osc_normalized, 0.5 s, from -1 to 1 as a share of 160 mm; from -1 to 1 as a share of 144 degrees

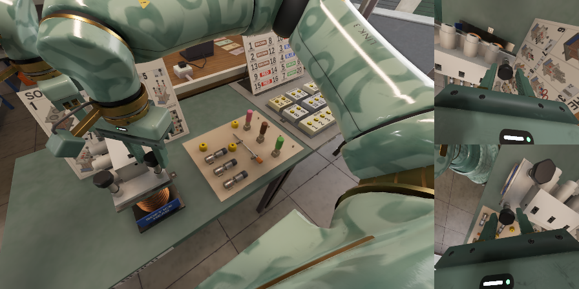R 384 -38 242, 0 0 -100, 74 68 0, 40. L 576 57 245, 0 -1 -100, 99 17 0, 40. Base. Camera 150 -42 516, 54 -35 -76, -54 -84 0

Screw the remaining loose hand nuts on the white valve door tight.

[-0.004, -0.001, 0.002, 0.000, 0.000, 0.275, 0.63, -0.003, 0.000, 0.000, 0.002, 0.002, 0.275, 0.54, 0.000, 0.000, 0.000]
